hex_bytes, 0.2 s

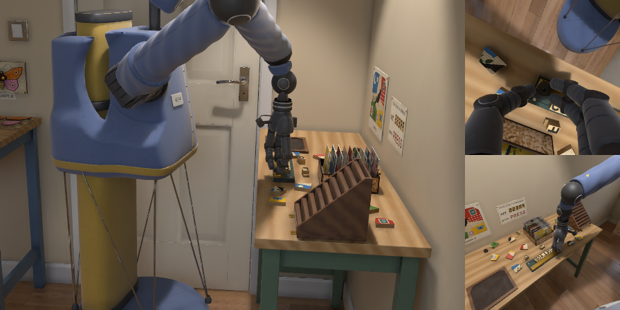R 165 541 1756, 0 100 0, -31 0 95, 24, tips 0 -24 176, 15 22 178, -15 23 178. Base. Camera 1414, 1 28 96, 100 -3 0

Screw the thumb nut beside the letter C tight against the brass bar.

7F08038027FF7FB366D66800800800800800800800800800800800800
